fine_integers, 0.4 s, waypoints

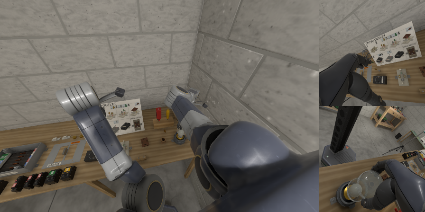R 397 -486 210, -1 0 -100, -26 96 1, 67, tips 15 6 124, 24 88 125, 6 88 125, -10 43 56, -22 41 51. L 494 -34 469, 0 0 -100, -100 0 0, 96, tips 15 12 123, 21 -106 124, 4 -106 125, -13 -107 122, -28 -104 102. Base. Camera 103 -53 836, 60 -44 -67, -59 -81 0
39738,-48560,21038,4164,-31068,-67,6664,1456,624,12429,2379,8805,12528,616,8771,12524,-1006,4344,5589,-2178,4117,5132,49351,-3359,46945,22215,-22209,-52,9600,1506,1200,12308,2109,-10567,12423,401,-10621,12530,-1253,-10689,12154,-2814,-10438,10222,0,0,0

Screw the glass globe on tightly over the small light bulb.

39790,-48624,15505,6515,-30739,-22,5161,1616,3423,12137,2290,7471,12543,623,7317,12300,-1018,4371,5559,-2102,4037,5127,49273,-3342,46971,22220,-22212,-43,9600,1506,1200,12308,2109,-10567,12423,401,-10621,12530,-1253,-10689,12154,-2814,-10438,10222,-16,4,0
